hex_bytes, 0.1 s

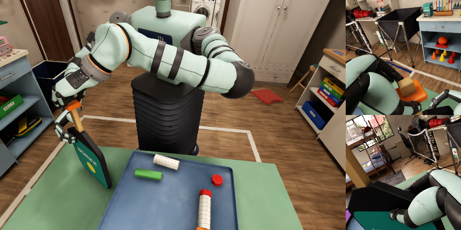R -278 412 400, 74 34 -58, -61 0 -79, 8, tips 13 28 104, 17 48 105, 3 49 105. L -248 268 377, -39 87 31, 62 0 79, 18, tips 13 -17 104, 12 -58 105, 5 -38 52. Base. Camera 599, 3 62 79, 100 -5 0

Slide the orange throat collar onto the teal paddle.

800800800800800800FFF8008008008008008008008008007BB80587E7D980980AF6D800800800800800800800800800800800800
